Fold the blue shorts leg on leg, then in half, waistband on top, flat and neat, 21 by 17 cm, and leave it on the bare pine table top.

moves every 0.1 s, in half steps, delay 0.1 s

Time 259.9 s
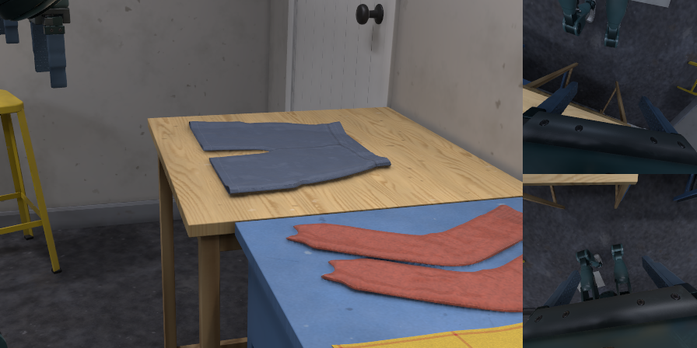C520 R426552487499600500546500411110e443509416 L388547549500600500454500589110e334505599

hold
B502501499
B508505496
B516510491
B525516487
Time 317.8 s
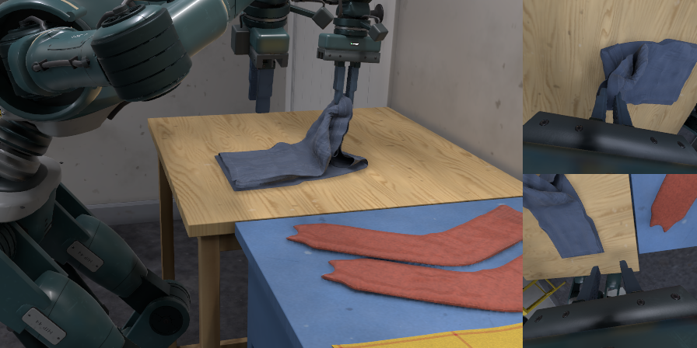C520 R501563499495598520524521405036e471531424 L543579565493599490404491475012e494526623

L528526506499500504500
L525524507
L519522505
L516518504498500499500
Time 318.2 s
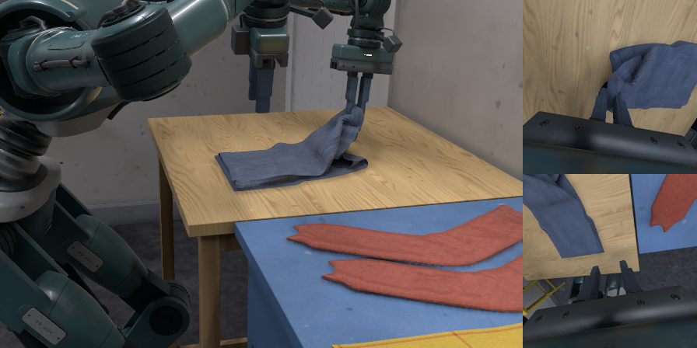C520 R501563499495598520524521405036e471531424 L549584566491599489404489475012e496530620

L512516502
L510512502499500502500
L506508500
L504504500
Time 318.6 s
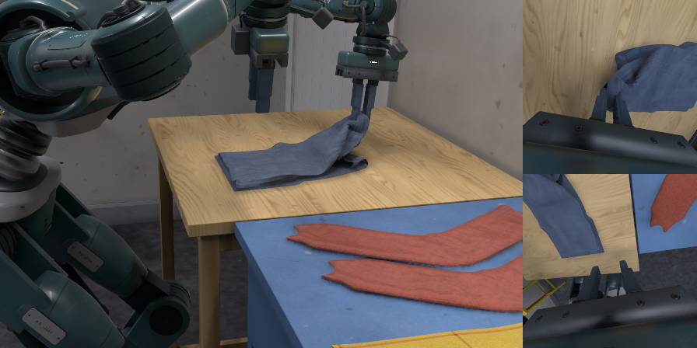C520 R501563499495598520524521405036e471531424 L551587566490599488404488476012e497532618

L502502501
hold
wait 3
R505502504503500499492
R510506508
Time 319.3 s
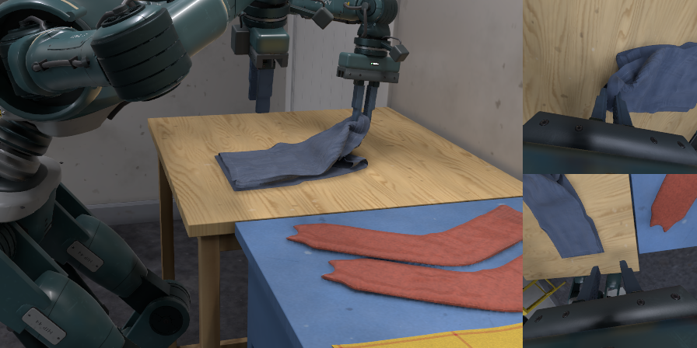C520 R501563499495598520524521405036e471531424 L551587567490599489404488475012e497532618

R520514516505500498492
R527520523508498497492
R539524532513498494492e514508509
R545528539516498493492
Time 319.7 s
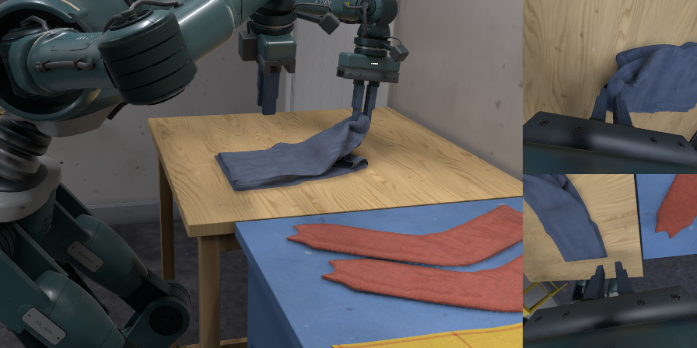C520 R506566503497597525526525407016e473533426 L551587567490599489404488475012e497532618

R550532543516498493494
R552534543516498493495
R553534542518498492500
R552532543518498492497
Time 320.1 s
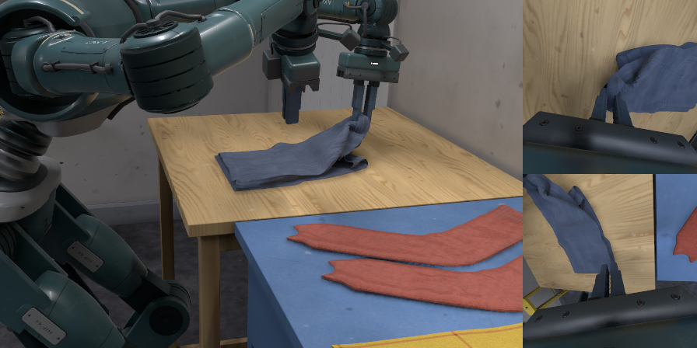C520 R516573512501593536528534411003e478537430 L551587567490599489404488475012e497532618

R552532543516498491500
R552532543516498491500
R550532543518498492500
R551532541518498492500
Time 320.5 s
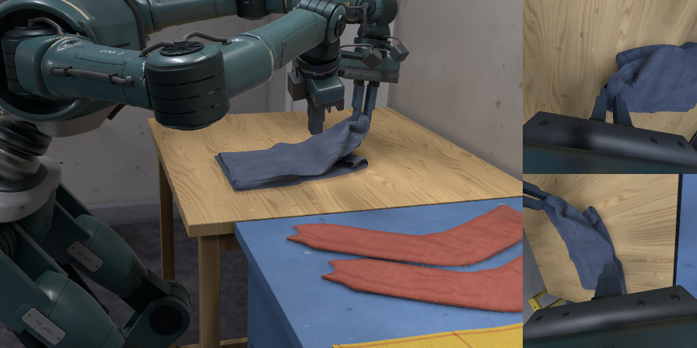C520 R528580521505588548532544416000e483544435 L551587567490599489404488475012e497532618

R551532541516498493500
R549530540516498493500
R540524535514500492500e515520523
R532520527511500494500e511512517
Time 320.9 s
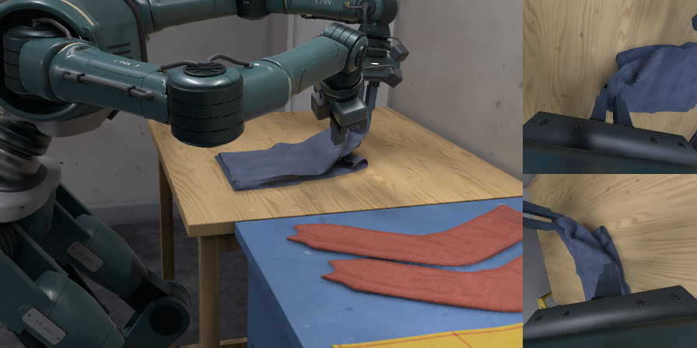C520 R538587530508581558536552422000e487550441 L551587567490599489404488475012e497532618

R523514517508500497500e508512514
R514508509
R507502505503500499500
hold
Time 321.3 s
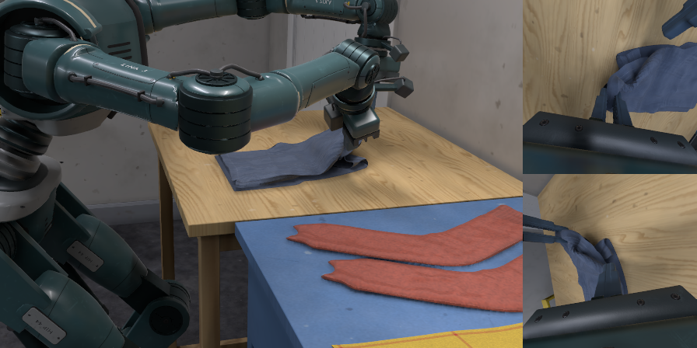C520 R542589533510578562537554425000e489551443 L551587567490599488404488475012e497532618

hold
hold
R498502499
R498504499
R496510500498500499500
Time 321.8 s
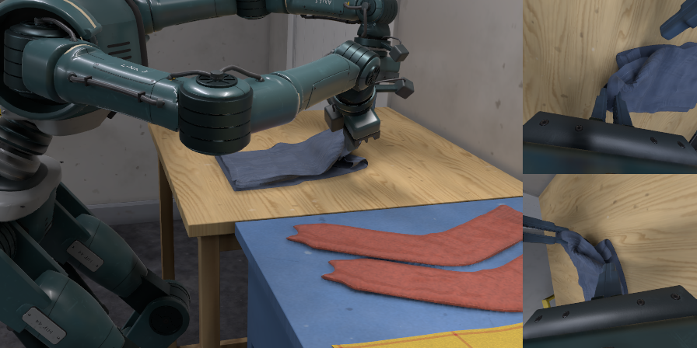C520 R542590534510578562537555425000e488552443 L551587567490599489404488475012e497532618

R491516501
R489520502
R490522503
R489524506
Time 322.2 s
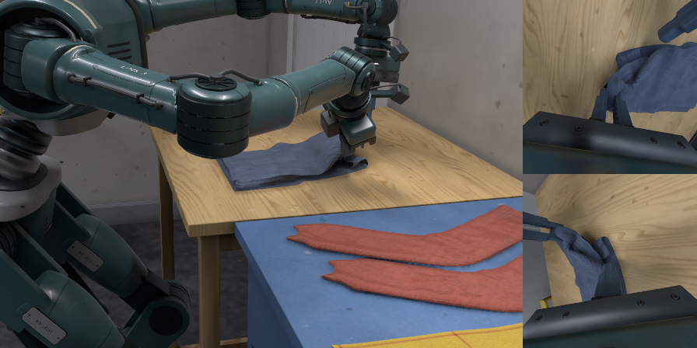C520 R541593534510578561538554425000e488553442 L551587567490599488404488475012e497532618

R489524511
R491522514
R492518516
R493514523
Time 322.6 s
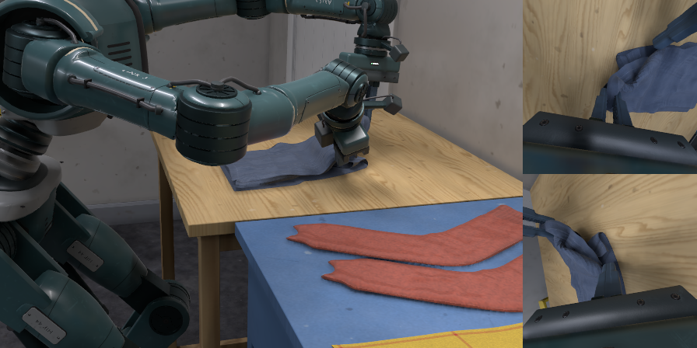C520 R539598536511578561537554425000e488555443 L551587567490599489404488475012e497532618

R493510529
R494508532498502499500
R496506528
R500502523498500499500
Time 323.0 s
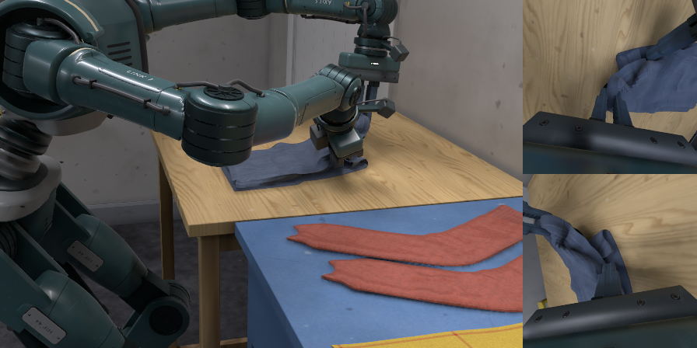C520 R537600542511579561537553424000e490556447 L551587567490599489404488475012e497532618

R506500517498500499500
R513500516498500499500
R520500514498502499500
R524498516498502499500
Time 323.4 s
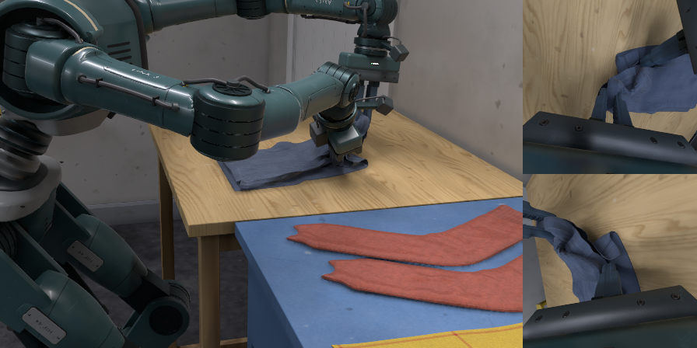C520 R539601546511579560537552423000e493556451 L551587567490599489404488475012e497532618

R530498516498500499500
R533498515498500499500
R533500515
R533500515498500499500
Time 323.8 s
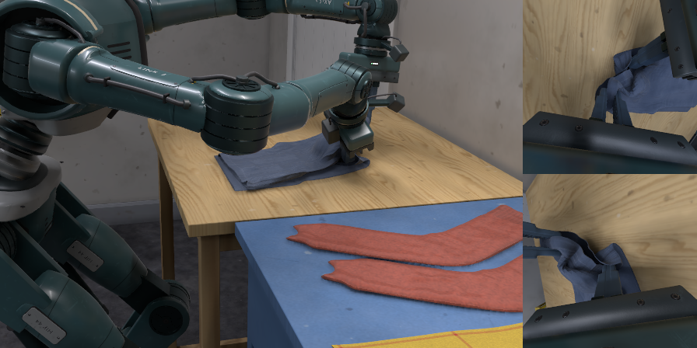C520 R545600549512580558537551422000e495555458 L551587567490599489404488475012e497532618

R533500515
R531500514
R529500513
R531500514
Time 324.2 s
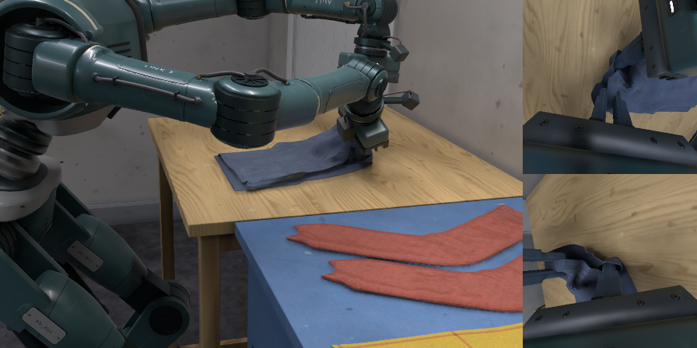C520 R552600553512581558537550422000e498555465 L551587567490599489404488475012e497532618

R532502517
R534502517
R532502517
R531502514
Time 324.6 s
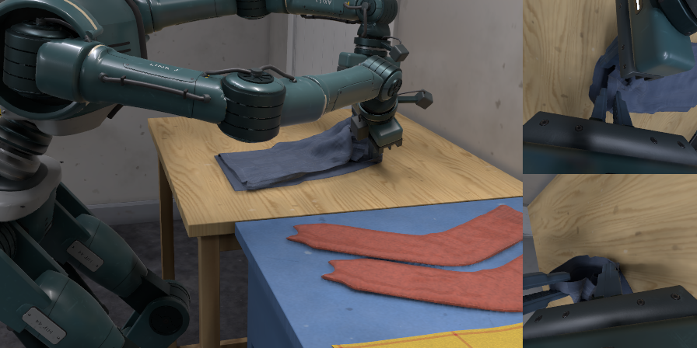C520 R559601556512581558537551422000e499556473 L551587567490599489404488475012e497532618

R527502513
R522500509
R517500506
R513496501
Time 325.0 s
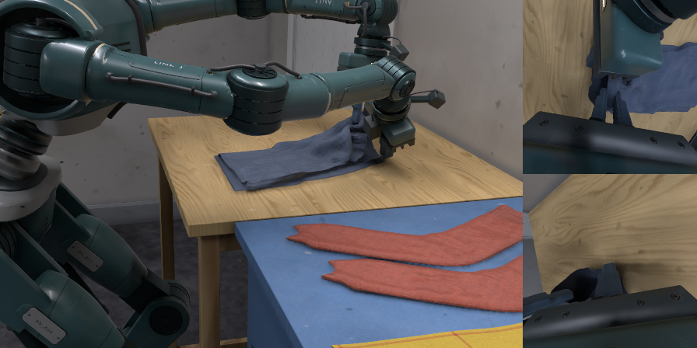C520 R565601558512581558537551422000e500555480 L551587567490599489404488475012e497532618

R510490495
R509480486
R510474480502500501500
R509474476
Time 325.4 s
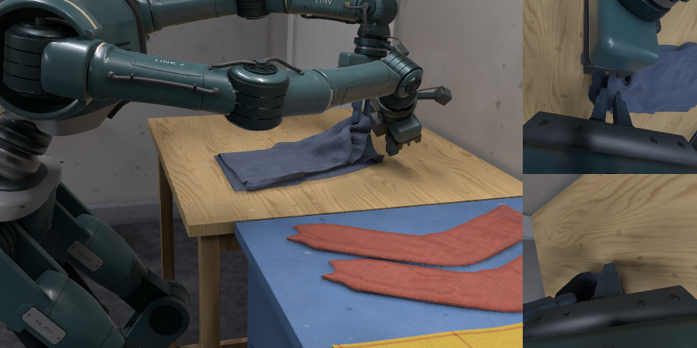C520 R567599557512581558537550422000e500554481 L551587567490599488404488475012e497532618

R507478477502500501500
R504482478502500501500
R503484475502500501500
R501486475502498501500
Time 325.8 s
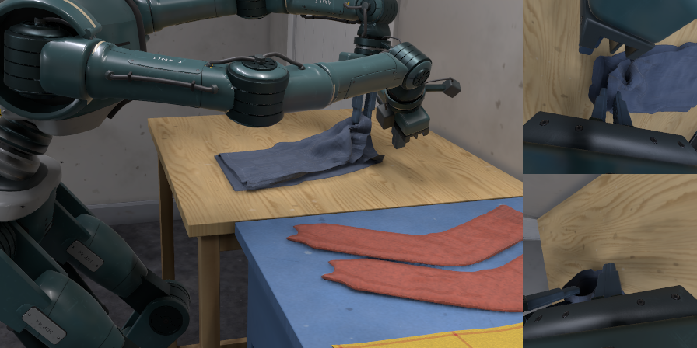C520 R568593552512580559537552423000e500552477 L551587567490599488404488475012e497532618

R501486475
R499486474502500501500
R497488473502500501500
R497490473502500501500
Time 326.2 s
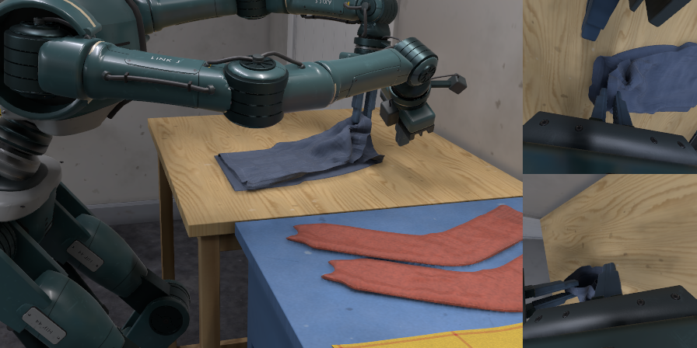C520 R568590546511579560537553424000e500551472 L551587567490599488404488475012e497532618

R496492477
R495494479502500501500
R496496483
R498498489
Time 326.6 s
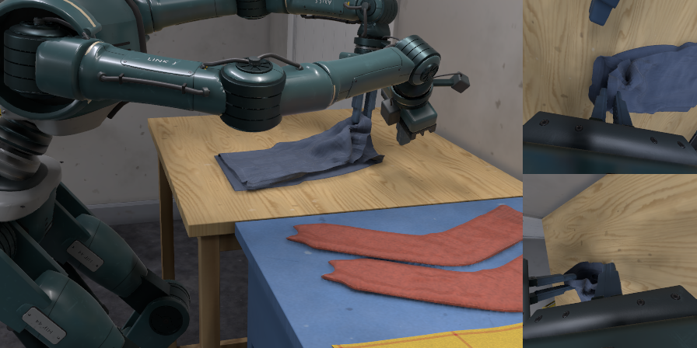C520 R568589541511578561537554425000e499552467 L551587567490599488404488475012e497532618

R498498493
hold
hold
hold
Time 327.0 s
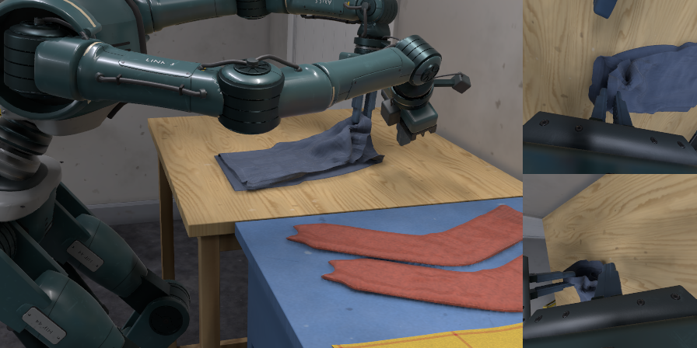C520 R567588540511578561537554425000e498551466 L551587567490599489404488475012e497532618

hold
L502502501498500499500
L504504501
L506508502496500499500
L508512501493500497500
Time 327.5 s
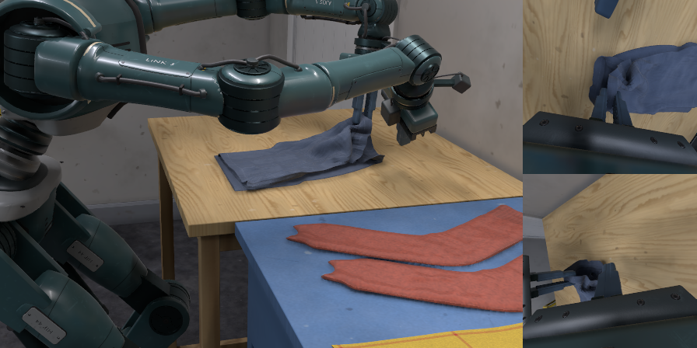C520 R567588540511578561537554425000e498551466 L552588567491599487404488476012e497532619

L510516502490498498500
L509518504490498498500
L511518504490498498500
L509518504488498498500
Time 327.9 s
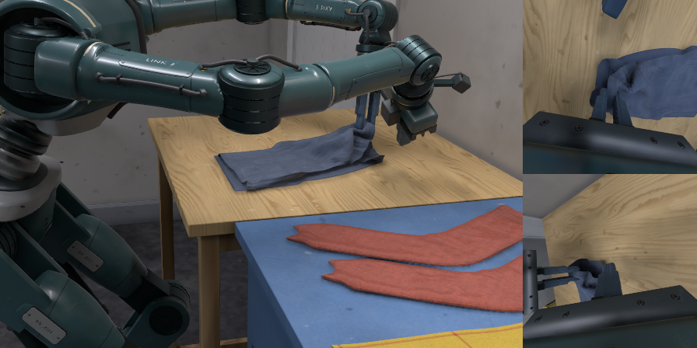C520 R567588540511578561537554425000e498551466 L554592568493598480404488475012e497536621

L510518502489498496500
L508518501489500496500
L509520504488500498500
L509520504488498498500
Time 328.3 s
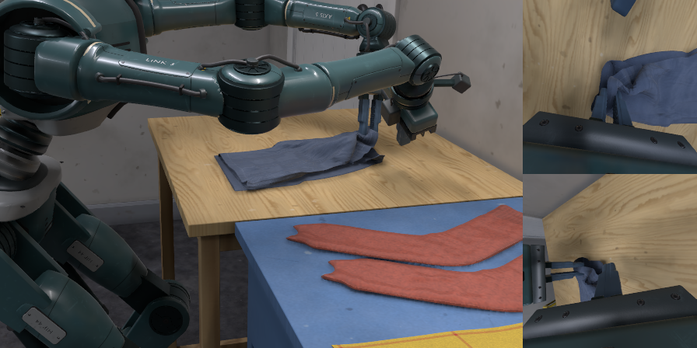C520 R567588540511578561537554425000e498551466 L556596568495596471404488476012e496539624

L507518503489498496500
L506514502491498496500
L504510501494500500500
L502506501496500499500
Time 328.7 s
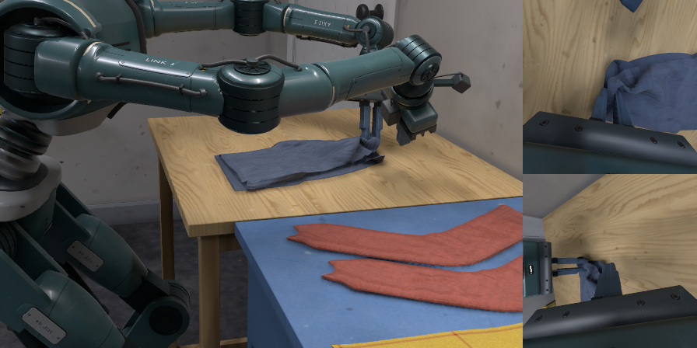C520 R567588540511578561537554425000e498551466 L557599569497594465404488476012e495543627

L500502500
hold
hold
L500500500499500502532
hold
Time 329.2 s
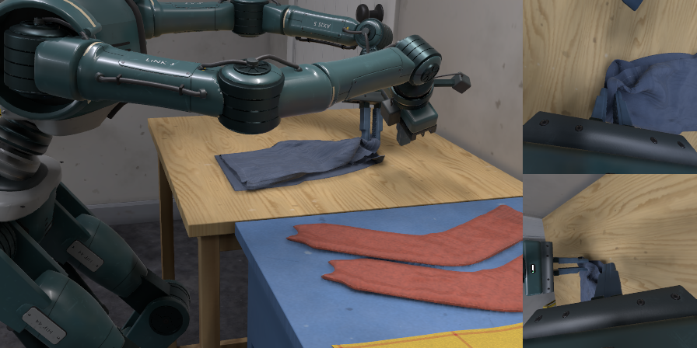C520 R567588540511578561537554425000e498551466 L557600569498593464404488476012e495543627

L503500499
hold
L502500501501500498500
hold
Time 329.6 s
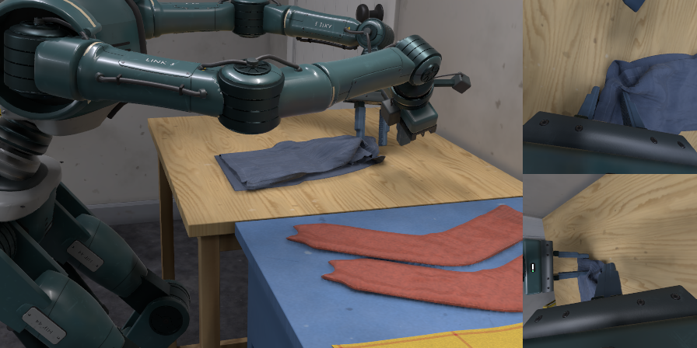C520 R567588540511578561537554425000e498551466 L557600568497593464404488476044e495543627

L504500501501500498500
L504500501501500498500
L506500502500500496500
L507500503500500494500
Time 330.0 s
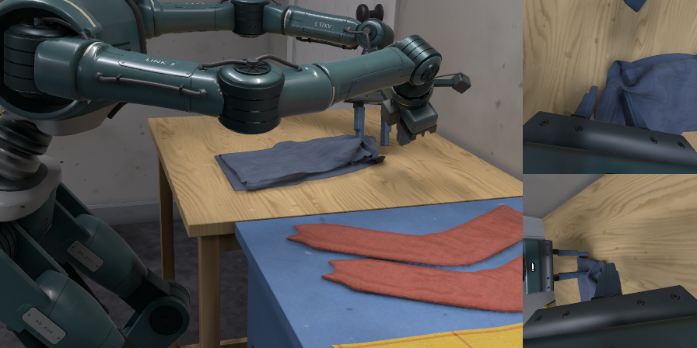C520 R567588540511578561537554425000e498551466 L558600569499593464404489476044e495543627

L512500502500500494500
L514502503500500494500
L514502503498500493500
L516500504
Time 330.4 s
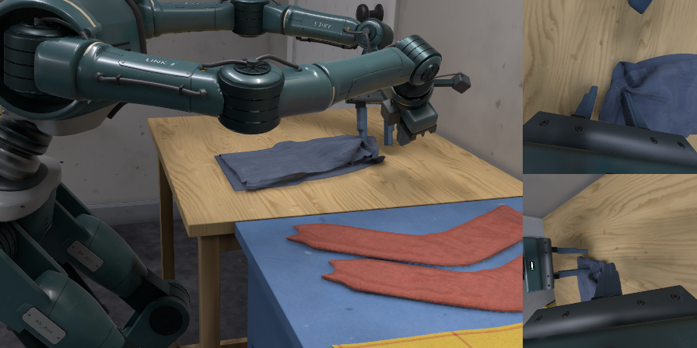C520 R567588540511578561537554425000e498551466 L560600569503593464403494476044e495543628

L518498505498500495500
L518500505498500495500
L519500507498498495500
L518498505498498495500
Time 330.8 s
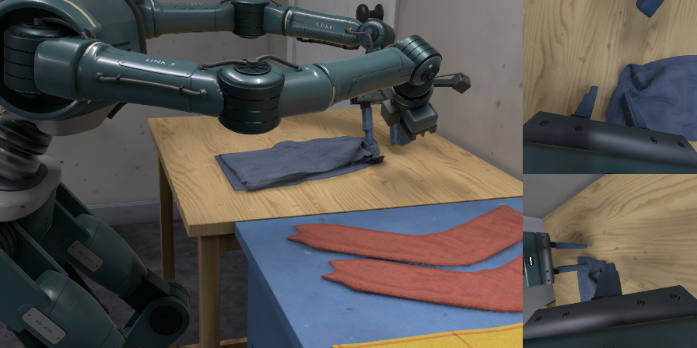C520 R567588540511578561537554425000e498551466 L564600571507593463403497476044e495544627

L516498504498500495500
L513498505497500497500
L507496505496500499500
L500492504496500499500
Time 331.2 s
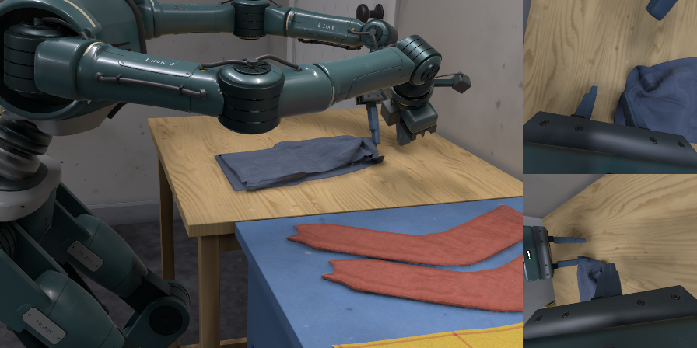C520 R567588540511578561537554425000e498551466 L567599572510591461403499475044e495544627

L497486507496500499500
L496480509496500499500
L494476510496500499500
L491474512494500500500
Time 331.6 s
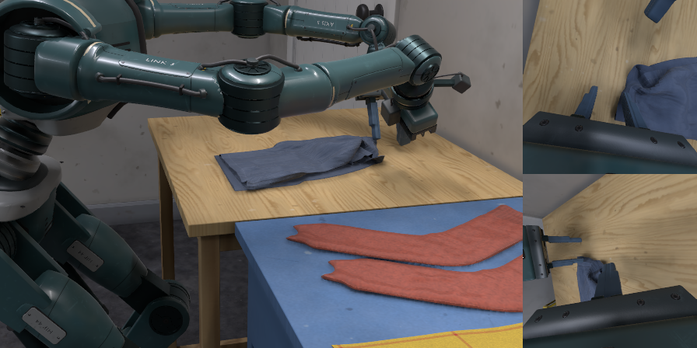C520 R567588540511578561537554425000e498551466 L567596573511590458403500475044e494543630

L491474514494500500500
L491476514496500499500
L489480513496500499500
L487484512496500500500
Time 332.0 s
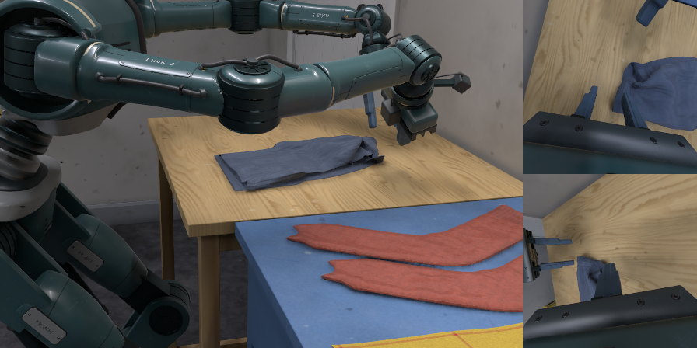C520 R567588540511578561537554425000e498551466 L565591576511589455403500475044e491542635

L486488509496500500500
L484490509e485490522
Re499496497 L480492507496500500500
L476492506
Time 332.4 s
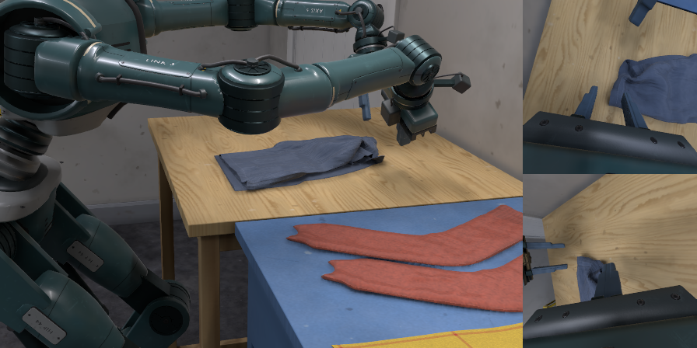C520 R567589540511578561537554425000e498551466 L561588578512587453403499475044e489540640

L474492505497500503500
L472494506497500503500
L472496506497500503500
L473498504497502503500
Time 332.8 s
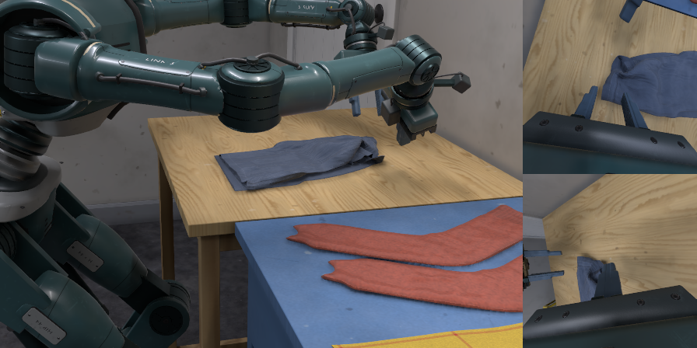C520 R567588540511578561537554425000e498551466 L555586579510586450403497475044e485540645

L482500502
hold
hold
L500500500
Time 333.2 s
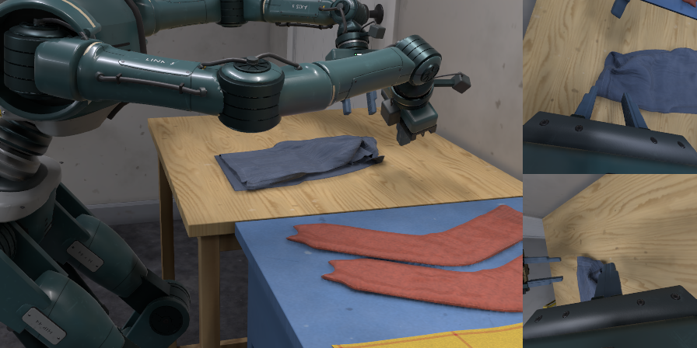C520 R567588540511578561537554425000e498551466 L552586580509586449403496476044e484540647

L500500500500500500492
R497500497
R494498493 L499500497501502498492
R489498485 L498500493503506497494
R482496480 L500500489505510498500
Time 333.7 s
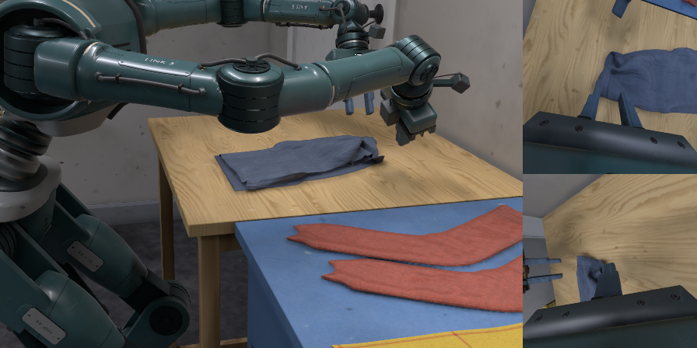C520 R566588539511578561537554425000e498551464 L552586579509586450403497477030e484540646

R476496474 L501502487507514498500
R473494470 L499502485508518497500
R470494467500498500500 L497502480510522495500
R470494467 L498502478510524495500
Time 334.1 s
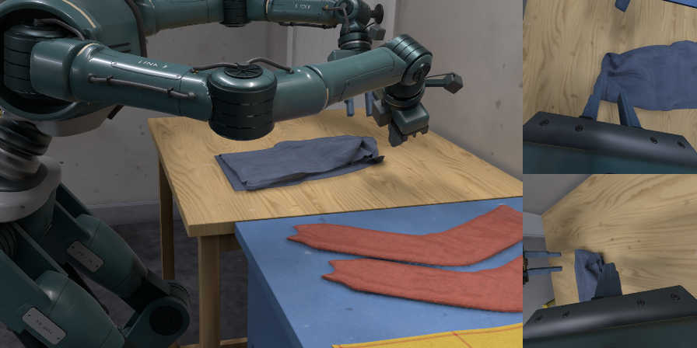C520 R561587533511578561537554425000e494551454 L552587576506588453401500488030e487539642

R470494467 L499502476513526494500
R470494467 L499502476513528494500
R470494467 L499502474513528494500
R470496467 L497502475513528494500
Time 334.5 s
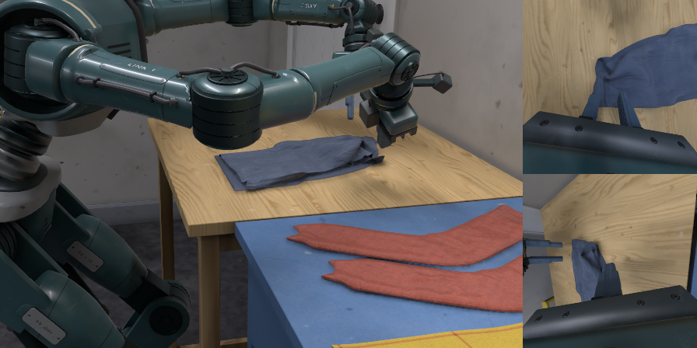C520 R554586526510578561538554425000e490551445 L552587571500592461400504508030e491538635

R470496467 L499502476513526494500
R472494468 L499502476513526494500
R477494472 L499502476513528494500
R479496477 L499502474513528494500
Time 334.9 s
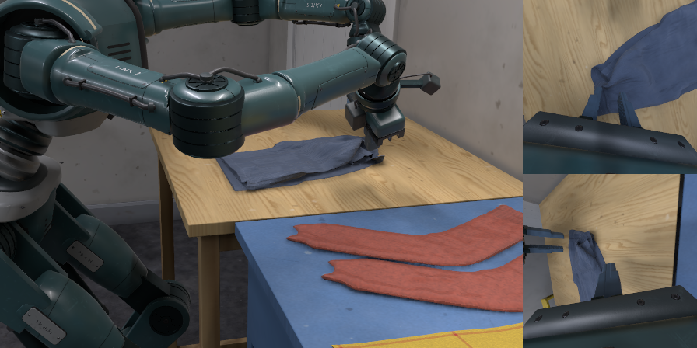C520 R548585519510578561538554425000e485551438 L552588566497595470404506529030e495537627

R484498485 L500502477513528494500
R490498492 L499502474513528494500
R497498497 L500502477513526494500
L500502477513526494500
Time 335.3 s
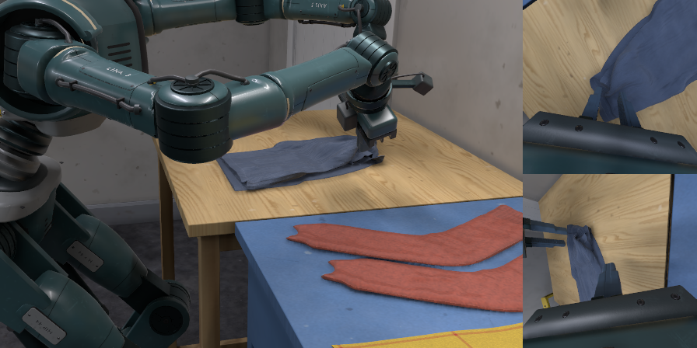C520 R545584516510578561538554425000e483551435 L551588560496598480413506549030e497535619

L500502477513528494500
R500500500 L499502474511528494500
L500502477511526494500
L500502478512524496500
